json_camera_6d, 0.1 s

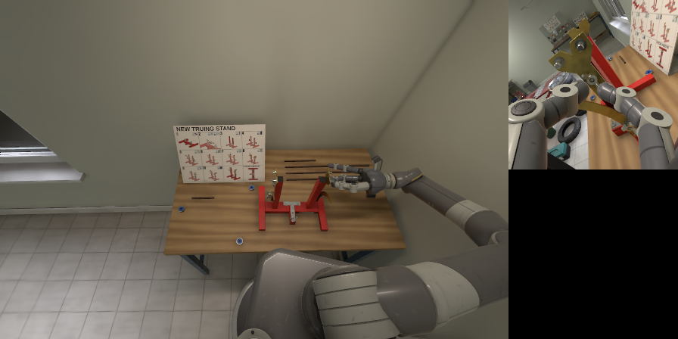R 315 51 839, -100 3 6, 5 -32 95, 8, tips 0 -17 176, 30 123 159, 0 15 178, -30 125 157. Base. Camera 983, 0 -55 -83
{"arm": {"position": [0.315, 0.051, 0.839], "rotation": [-0.052, -0.948, -0.313, 0.051, -0.315, 0.948], "gripper": 0.008, "thumb": [0.000, -0.017, 0.176], "index": [0.030, 0.123, 0.159], "middle": [0.000, 0.015, 0.178], "ring": [-0.030, 0.125, 0.157]}, "base": [0.000, 0.000, 0.000]}

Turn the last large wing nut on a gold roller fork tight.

{"arm": {"position": [0.309, 0.052, 0.839], "rotation": [-0.064, -0.767, -0.639, 0.028, -0.641, 0.767], "gripper": 0.009, "thumb": [0.000, -0.017, 0.175], "index": [0.030, 0.123, 0.159], "middle": [0.000, 0.015, 0.178], "ring": [-0.030, 0.124, 0.157]}, "base": [0.000, 0.000, 0.000]}
